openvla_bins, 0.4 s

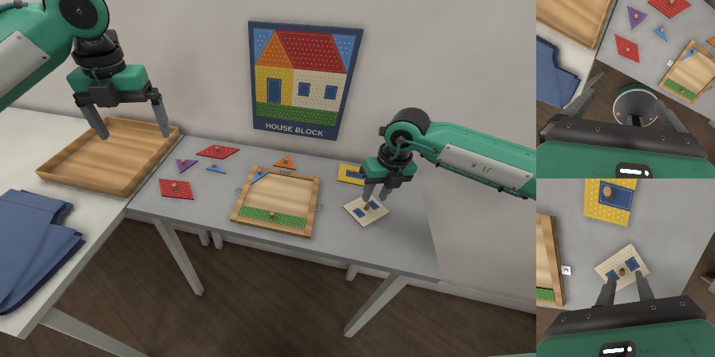R 281 46 650, -1 70 71, 99 -7 8, 36. L -266 -94 489, 0 70 72, 100 -5 4, 110. Base. Camera 555, 0 -70 -72

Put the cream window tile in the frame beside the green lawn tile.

122 134 131 128 128 128 83 128 128 128 128 128 128 255 128 128 128
